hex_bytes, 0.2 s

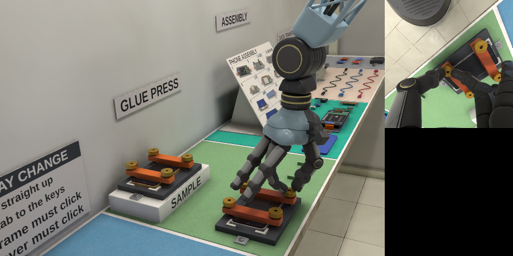R 183 423 783, -6 100 -3, -95 -7 -31, 10, tips 0 -19 173, 30 115 165, 0 14 175, -30 113 167. Base. Camera 1334, -2 34 94, 100 7 0

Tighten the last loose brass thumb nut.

7FD7FC7D57FE7C0BC3FFF8007C78338007B082F80083A8248007EC801800800800
